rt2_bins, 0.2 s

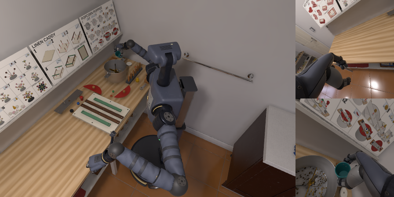R 335 -665 1076, 16 -17 -97, 65 -73 23, 46, tips 15 15 125, 24 75 125, 7 75 126, -10 43 56, -22 42 51. L 431 399 1123, 0 0 -100, -100 0 0, 33, tips 14 -23 124, 23 -70 125, 6 -71 125, -10 -40 66, -22 -39 60. Base. Camera 274 784 2090, -12 -65 -75, -99 10 7

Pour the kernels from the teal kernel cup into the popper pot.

0 127 127 130 153 113 127 174 128 128 128 128 128 128 128 128 128 128 128 128 128 128 128 128 128 128 128 128 128 168 128 128 128 128 128 128 128 128 128 128 128 128 128 128 128 128 128 128
